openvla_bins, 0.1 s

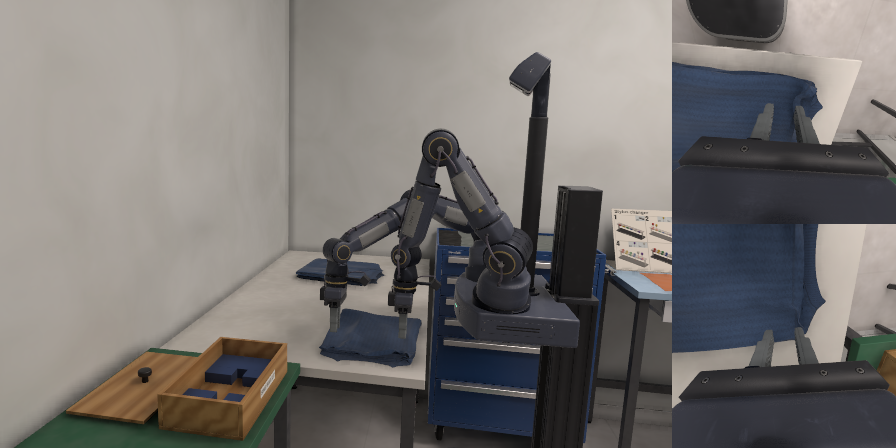R -3 299 1463, -3 99 10, -18 9 -98, 29. L 191 309 1427, -3 99 12, -19 11 -98, 28. Base. Camera 614, 2 -99 -17

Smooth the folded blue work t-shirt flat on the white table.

129 130 130 130 128 129 35 128 130 130 130 128 127 34 128 128 128
